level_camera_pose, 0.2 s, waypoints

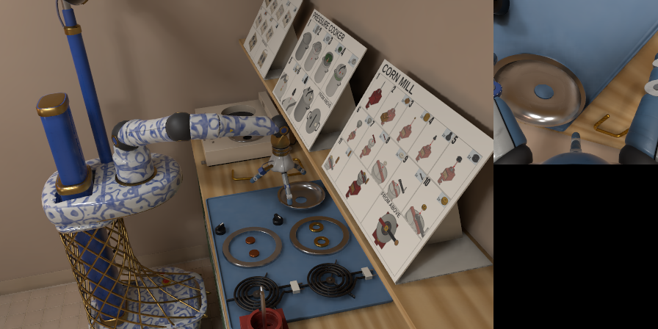R 51 991 1467, -1 100 2, -18 -2 98, 142, tips 0 -109 127, 96 56 129, -96 55 128. Base. Camera 1034, -4 52 86, 100 8 0
R513748617499600502482498598142t500500500i500500500m500500500 B500500500

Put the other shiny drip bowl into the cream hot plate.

R524749611500600501481499598142
